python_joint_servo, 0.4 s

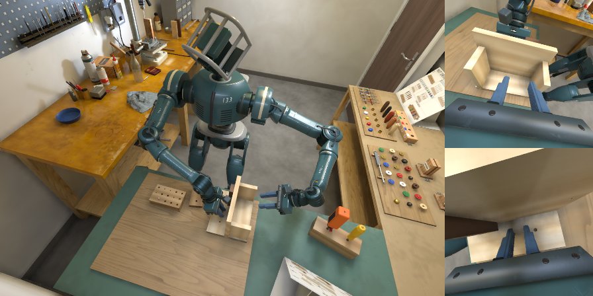R joints 80 0 -99 70 -85 54 -25, 461 151 56, -2 43 -90, 100 4 0, 20. L joints 52 79 -62 93 -41 73 -89, 414 309 161, 3 -82 -57, -100 -3 0, 40. Torso joints 390. Base. Camera 905 227 978, -66 -14 -74, -27 96 5
right.servo_j([1.399, 0.002, -1.736, 1.227, -1.490, 0.944, -0.436])
right.gripper.move(0.020)
left.servo_j([0.913, 1.379, -1.081, 1.631, -0.714, 1.268, -1.546])
left.gripper.move(0.040)
torso.move(0.390)
base.move(0.000, 0.000, 0.000)

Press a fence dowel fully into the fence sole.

right.servo_j([1.373, -0.009, -1.752, 1.201, -1.504, 0.926, -0.449])
left.servo_j([0.914, 1.373, -1.081, 1.622, -0.714, 1.274, -1.546])
torso.move(0.388)
